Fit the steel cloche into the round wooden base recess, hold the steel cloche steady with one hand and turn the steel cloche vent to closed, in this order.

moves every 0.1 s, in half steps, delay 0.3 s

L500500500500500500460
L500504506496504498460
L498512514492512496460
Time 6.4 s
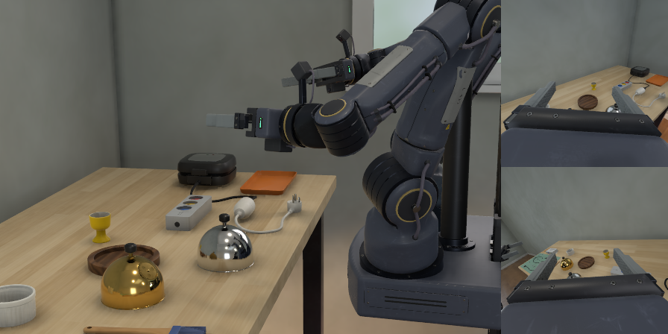C514 R526559715409507459462523590110e642525703 L494562589429507570570517569110e591517584

L496522526486520492500
L496532536480528490460
L496536542478530490474
L494540544478530490500
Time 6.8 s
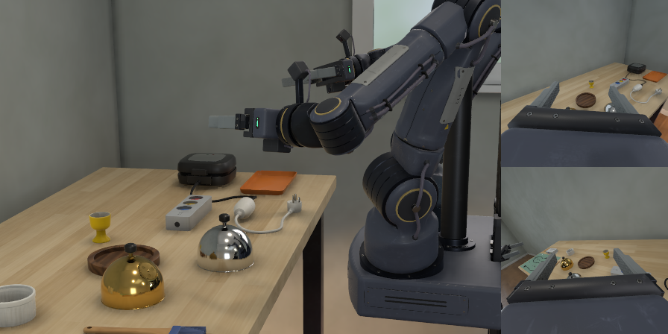C514 R526559714409507459462523590110e642525703 L494565593438515577578519559074e589517583

L495544548478532490500
L495548552478532490500
L493552558478532490500
L491554560478530492500
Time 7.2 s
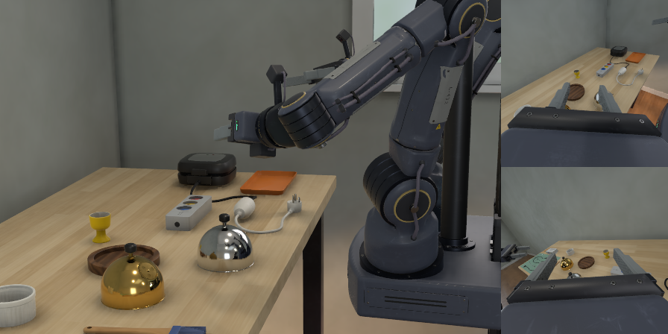C514 R526559714409507459462523590110e642525703 L493573601455530584589521540056e581516580

L489558564478530492500
L489560566476530492500
L489560568476530492500
L487560568476528492500
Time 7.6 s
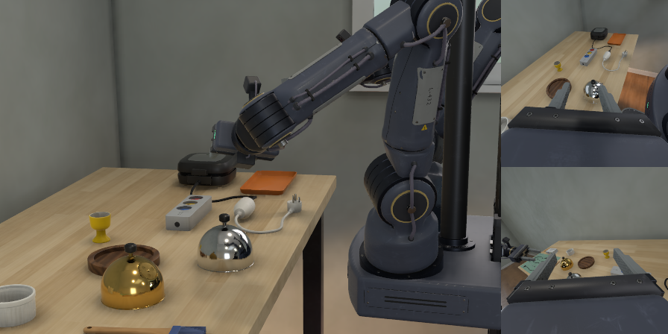C514 R526559715409507459462523590110e642525703 L490586616481548585598519511056e569516576

L487564570476528490500
L487562568476528492500
L489560566476530492500
L493554560476530494500
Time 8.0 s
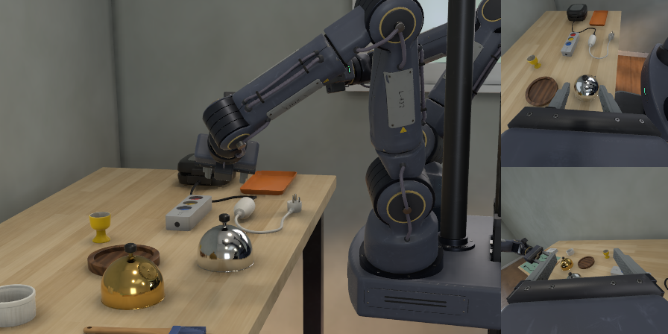C514 R526559715409507459462523590110e642525703 L487600631502563577598512487056e553518576

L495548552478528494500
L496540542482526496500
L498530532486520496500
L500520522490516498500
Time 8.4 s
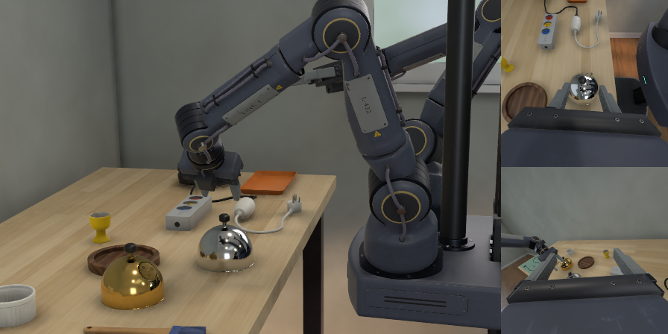C514 R526559715409507459462523590110e642525703 L485611643521575563594504465056e535522581

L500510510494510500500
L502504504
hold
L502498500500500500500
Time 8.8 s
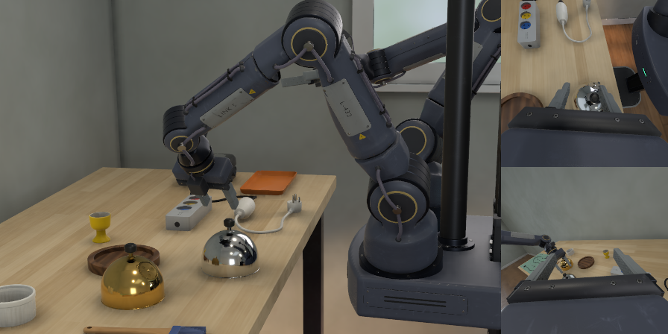C514 R526559715409507459462523590110e642525703 L485615647528578556589500455056e527525586

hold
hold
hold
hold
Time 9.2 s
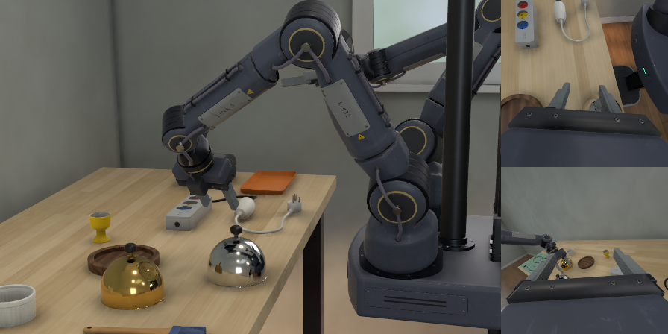C514 R526559715409507459462523589110e642525703 L485615647528578556589500455056e527525586

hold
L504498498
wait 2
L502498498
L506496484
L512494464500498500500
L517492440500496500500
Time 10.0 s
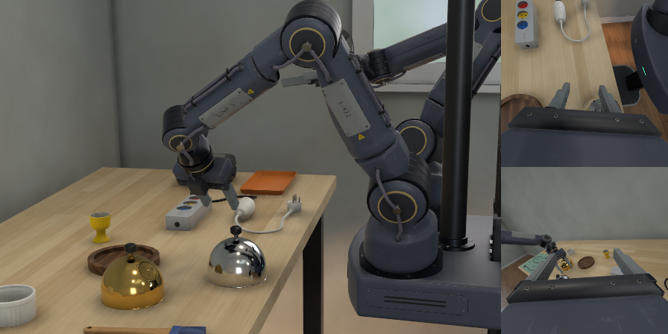C514 R526559715409507459462523589110e642525703 L485615647528578556589500455056e527524586

L523494424500494500500
L527506422498490500500
L529524438498488500500
L524540472
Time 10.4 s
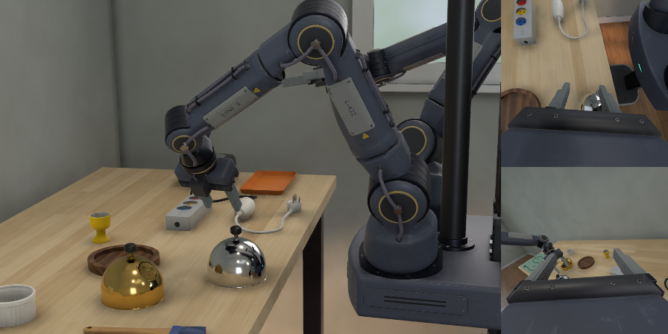C514 R526559715409507459462523589110e642525703 L488614635526578556591500457056e533522582

L516548500500496500500
L508540512
L504524510
L504510506
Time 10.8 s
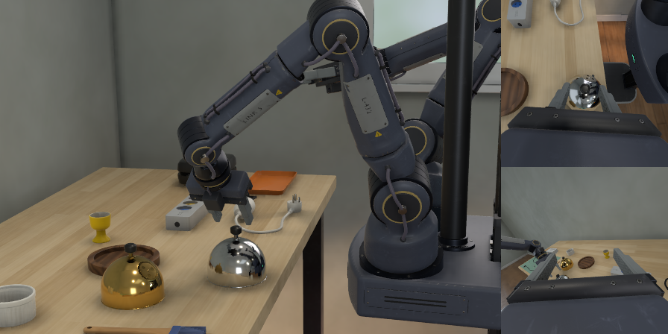C514 R526559715409507459462523589110e642525703 L493621628523578558593500463056e535522579

hold
hold
hold
L500500500500500500460
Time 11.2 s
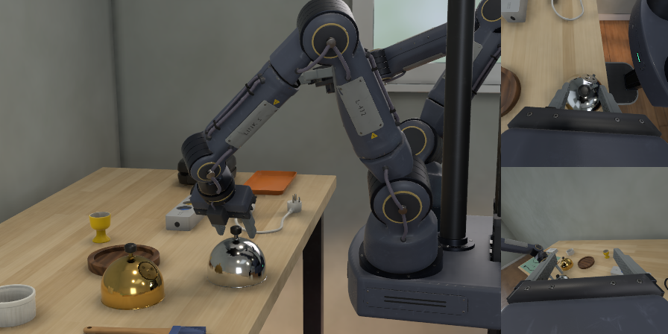C514 R526559715409507459462523589110e642525703 L494624629523578558593500463056e533523580

L500500500500500500460
L502498500500500500460
L502498500500500502460
L502498500500500502463
hold
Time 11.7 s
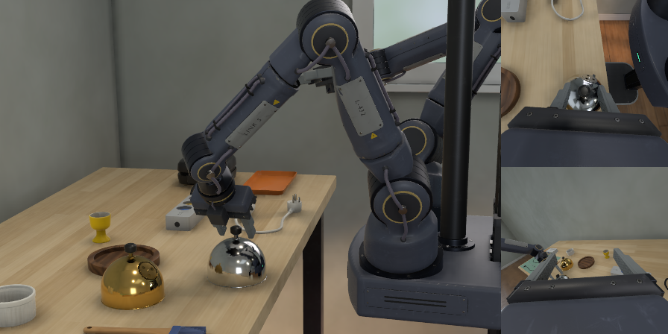C514 R526559715409507459462523589110e642525703 L494624630523578558593500463037e533523580

hold
hold
R490504498502496498500 L500490500
R468512492506492494500 L500474500
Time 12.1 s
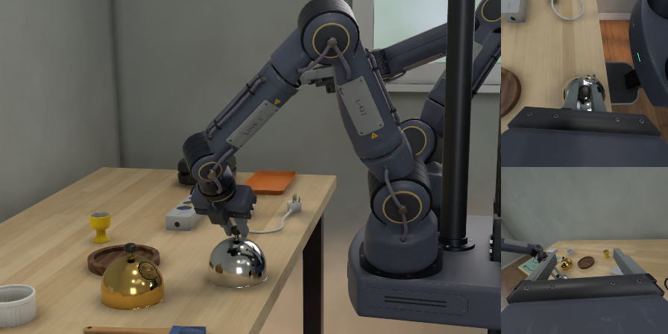C514 R526559715409507459462523589110e642525703 L494624630523579558593500463022e534523580

R444524487512484488500 L500450500500498500500
R424534481518480486500 L502422500500494500500
R414540477520476484500 L502404500500492500500
R410542475520474484500 L502392500500492500500
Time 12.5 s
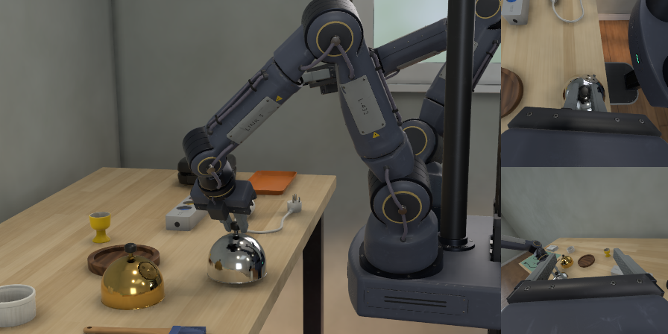C514 R519562713412513454457521588110e635521710 L494619630522579558593500464022e537521579

R412544475520474484500 L488400504500492498500
R414546471520474486500 L464410512502490500500
R414546469522474488500 L436438523502490500500
R414548469520472488500 L414468531500490500500
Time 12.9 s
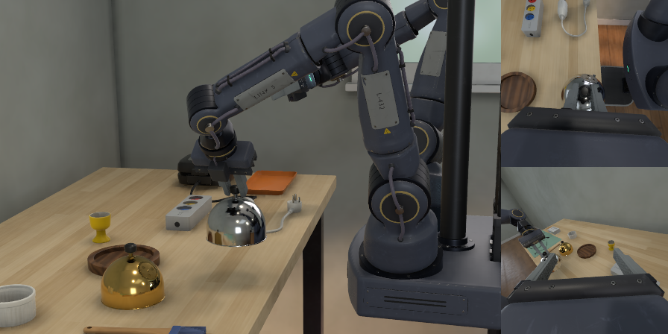C514 R500571708425530442443515581110e612517725 L493598630519579558595500470022e550518578

R418548469520474488500 L402494535500490500500
R420548465520474490500 L398498537502490500500
R422550461518474492500 L398498535502490502500
R426552461518476494500 L400498535500490502500
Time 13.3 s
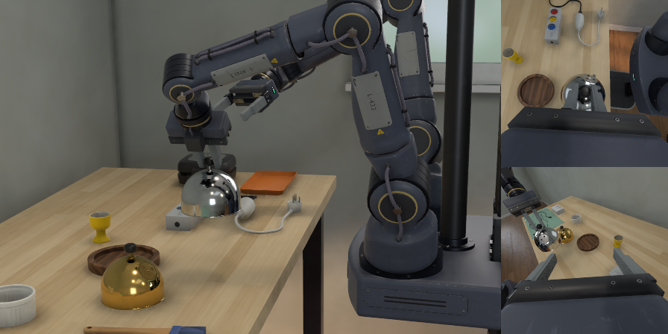C514 R482581701441546434429509570110e587519733 L476590636515579559597499477022e539520581

R428554459518476494500 L400498535500490502500
R429556455516476496500 L398498537502490500500
R433560453516478496500 L402508535502490500500
R437560451516480498500 L410522531500490502500
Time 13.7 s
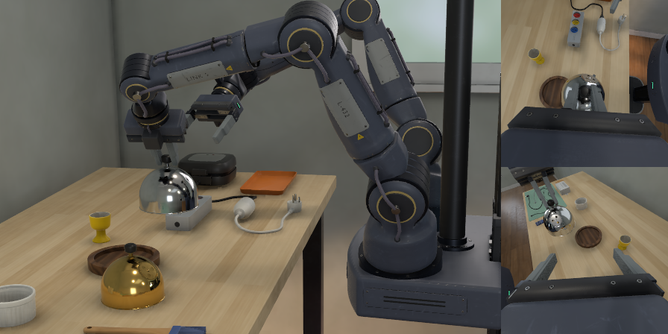C514 R465592693457558431417505556110e562527733 L454590643511579560599500483022e522527589

R443560447514480498500 L434548523500490502500
R445564445512482498500 L466578512500490502500
R453562449512486500500 L490590504500490502500
R465554454510490500500 L500578500500492500500
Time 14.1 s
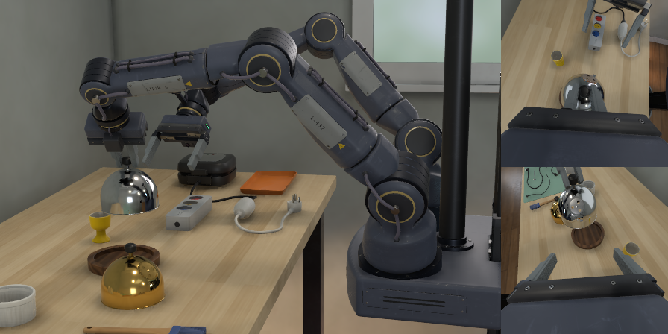C514 R451605682470567432409502542110e542538725 L435596650507579561599499490022e507538597

R478540464508492500500 L504556498500494500500
R488530476 L504538498
R494518486502498500500 L504522500
R498508492 L502510502
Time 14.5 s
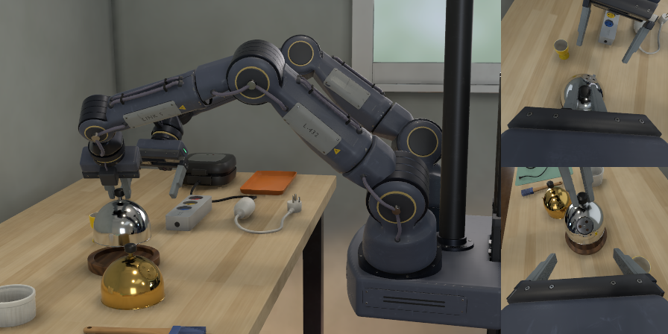C514 R442618671478573435406501533110e530549717 L433614650503579562600500496022e504541596

R500504496 L502504500500498500500
R500500498500500502500
hold
hold
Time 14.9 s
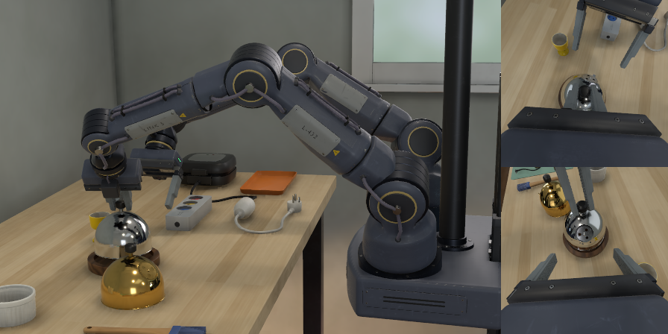C514 R441621670478573435405501533110e528551715 L433616650502579561600500497022e504542596

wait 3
R506498502 L504498502
R506496502
L504496502
L502496502
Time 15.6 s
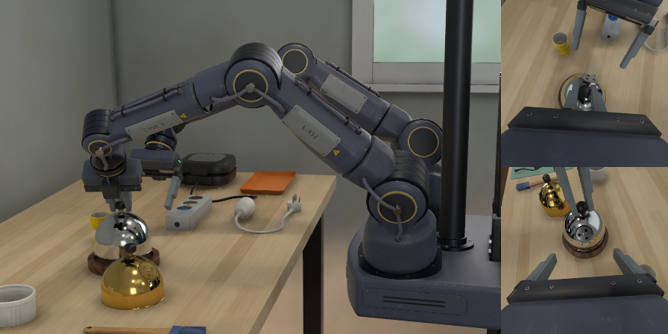C514 R441621670478573435405500533110e528551715 L433616650502579562600500497022e504542596

hold
R502502500500500500460
R500512494500500500460 L502504502
R498524488500500500460 L502512502
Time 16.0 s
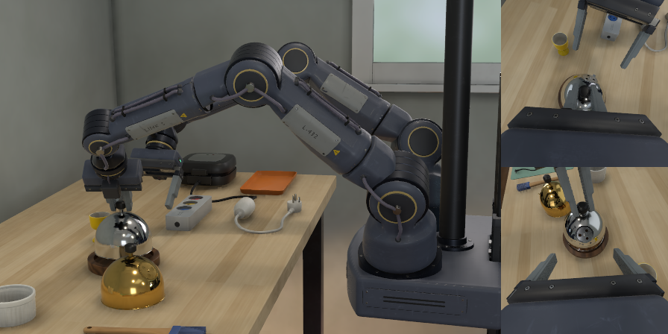C514 R441620670478573435405500533110e528550716 L433616651502579562600500497022e504542596

R496532480500498500460 L502518502
R496532478500498500460 L502518500
R496524480500500500460 L502516500
R498516486500500500460 L502512500
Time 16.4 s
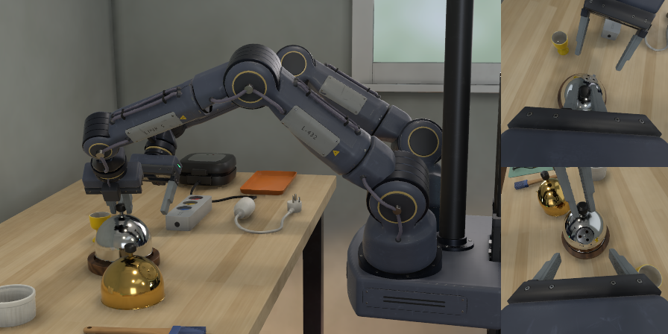C514 R440626667478573435405500532072e526553714 L433619651502579562600500497022e503543596

R500506494500500500463
L502500502
hold
hold
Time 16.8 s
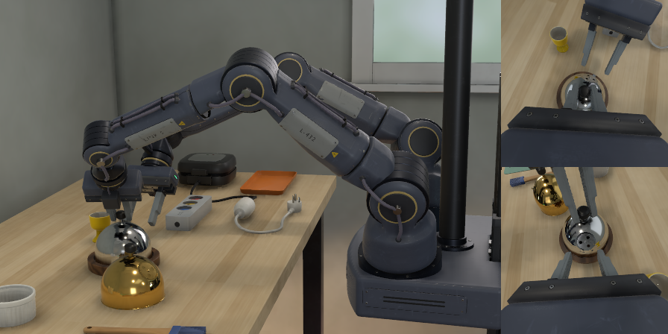C514 R439629664479573435405500532034e524556712 L433622651502579562600500497022e502544596

R500504496 L502500500
R500510490
R498512488
R498508490 L504500500500500500500
R494504496
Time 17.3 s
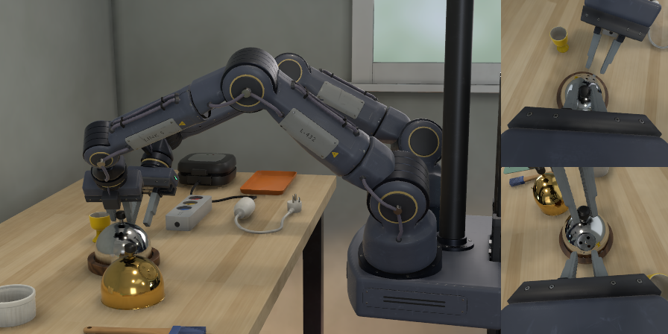C514 R439630663479573435405501532026e523557712 L433622651502579562600500497022e502544596

R492502502
R490500506
R488498506
R488496506500500502500
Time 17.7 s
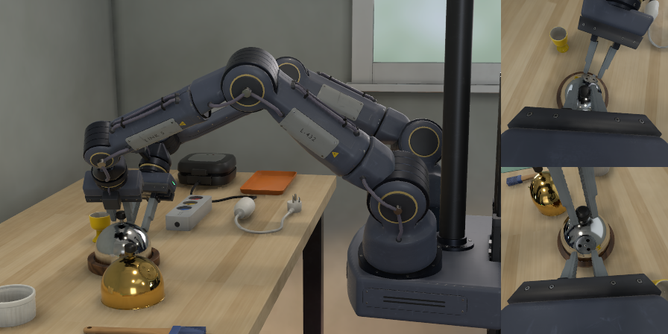C514 R437632662479573435405501532026e522559711 L433622651502579562600500497022e502544596

R490498504
R492498504
R494498502
R498498502
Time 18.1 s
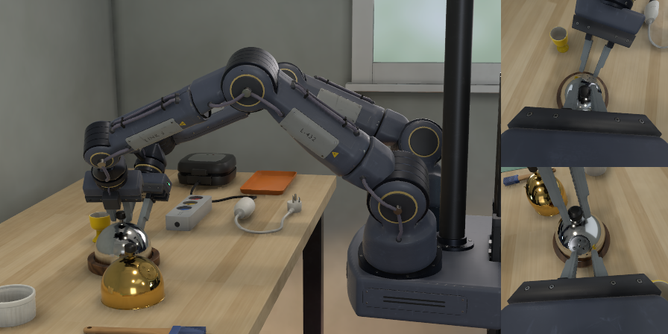C514 R435632663479573435405500531026e521562710 L433622651502579562600500497022e502544596

hold
hold
hold
hold
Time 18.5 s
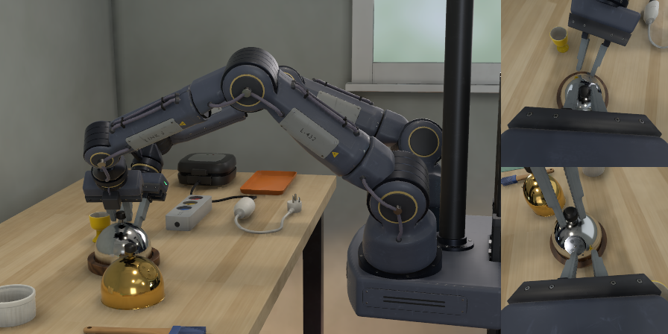C514 R434632663479573435405500531026e520563710 L433622651502579562600500497022e502544596

R500498502
R500498504
hold
R502498502
hold
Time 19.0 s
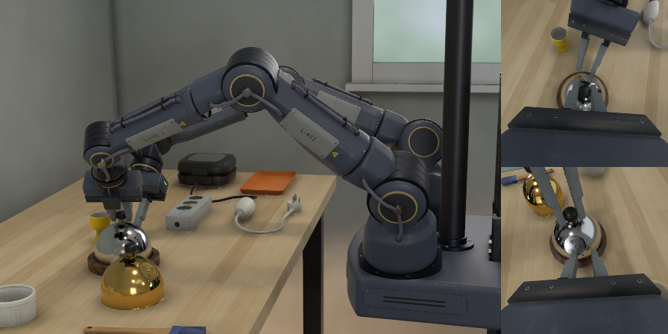C514 R433632663478573435405500532026e520564710 L433622651502579562600500497022e502544596

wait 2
R506494502 L502500502500500500538
R508490504
R510480512
R510472520
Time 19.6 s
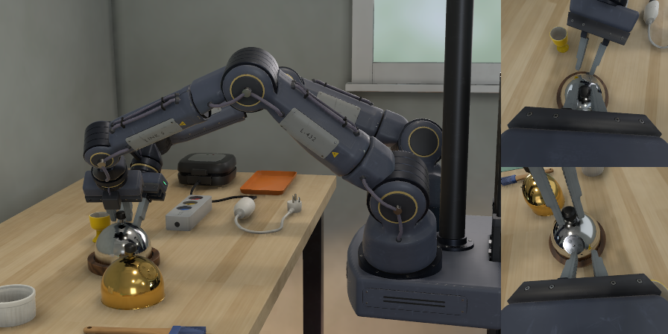C514 R433632664478573435405500532026e520563710 L433622651502579562600500497022e502544596

R512462528
R514456532
R514452534 L502492498
R514452534 L502486494
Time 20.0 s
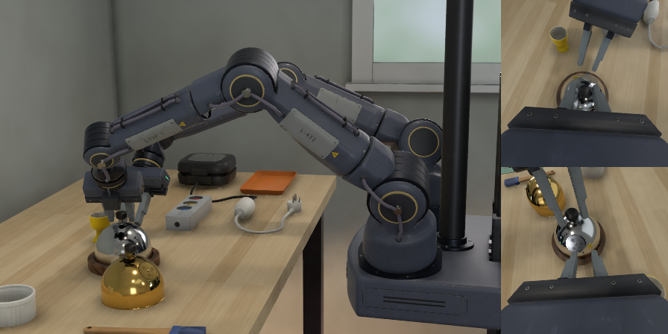C514 R435627667478573435405500532026e523559712 L433622651502579562600500497046e502544596

R514456532 L502466482
R512460530 L502446472
R512466524 L502428462
R508468522 L502420458
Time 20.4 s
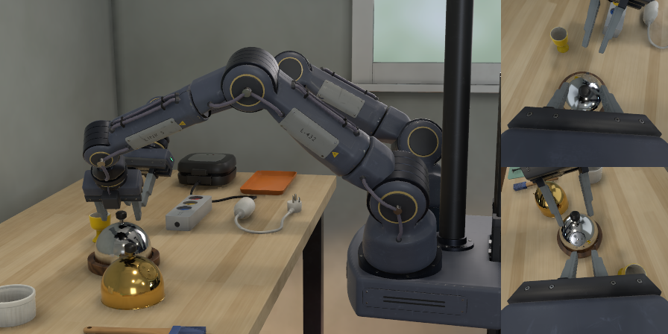C514 R437617674478573435405500532026e526553716 L433619649502579562600500497060e503543595

R508476516 L502428462
R506486510 L502444470
R504496504 L502470484
hold
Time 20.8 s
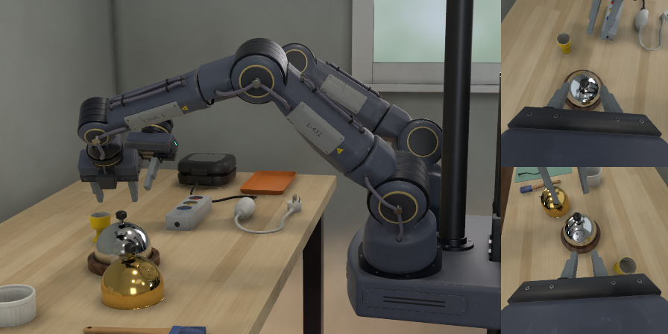C514 R439610679478573435405500532026e529550718 L433604641501579562600500497060e508539592

R502498500
hold
hold
hold
